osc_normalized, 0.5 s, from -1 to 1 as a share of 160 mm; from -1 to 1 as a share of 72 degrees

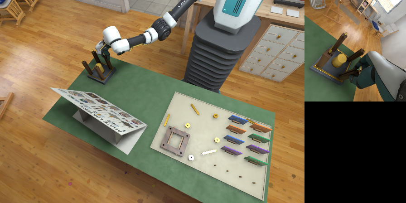R 543 -528 133, -5 -2 -100, 15 -99 1, 6, tips 16 31 124, 16 59 125, 6 45 63, -10 43 56, -22 42 51. Base. Camera 911 135 823, -36 -30 -88, -59 81 -4

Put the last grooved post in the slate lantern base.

[0.000, 0.000, 0.000, 0.000, 0.000, 0.000, 0.56, -0.010, -0.152, 0.033, -0.023, 0.171, 0.028, 0.000, -0.007, 0.025, 0.001, -0.008, 0.026, -0.003, -0.006, 0.019, 0.000, 0.000, 0.000]
